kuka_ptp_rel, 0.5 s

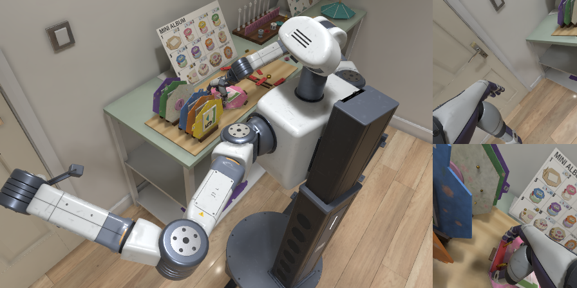R joints 94 32 -106 114 50 -63 83, 527 -36 34, -2 5 -100, 97 23 -1, 70, tips 15 4 124, 24 89 125, 6 89 125, -10 40 66, -22 39 60. L joints 84 124 -68 86 114 -77 -37, 229 703 223, 0 0 -100, -100 0 0, 96, tips 15 12 123, 21 -106 124, 4 -106 125, -13 -107 122, -28 -104 102. Torso joints 576. Base. Camera -374 631 925, 55 -41 -72, -58 -81 1

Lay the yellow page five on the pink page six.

R: PTP_REL {A1 4.47, A2 0.64, A3 3.23, A4 1.37, A5 6.30, A6 -2.80, A7 -2.56}
R: GRIP(64.0)
R: SET_thumb({thumb_x 0.0, thumb_y 6.0, thumb_z 0.0})
R: SET_index({index_x 0.0, index_y -6.1, index_z 0.0})
R: SET_middle({middle_x 0.0, middle_y -5.3, middle_z 0.0})
